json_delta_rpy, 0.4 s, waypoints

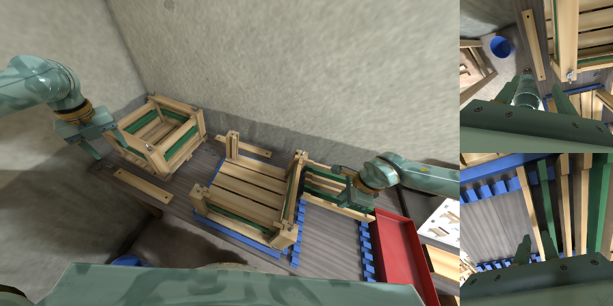R 364 -391 890, -1 0 -100, 94 -34 -1, 23. L 409 382 1082, 0 0 -100, 66 -75 0, 66. Base. Camera 122 4 1433, 64 3 -77, 5 -100 0

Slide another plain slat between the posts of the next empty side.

{"right": {"position": {"x": -1.5, "y": -2.4, "z": -56.4}, "rotation": {"roll": -0.1, "pitch": -0.4, "yaw": -0.1}}, "left": {"position": {"x": -0.1, "y": 0.1, "z": -0.1}}, "base": {"forward": -0.1, "left": -0.1, "turn_left": 0.0}}
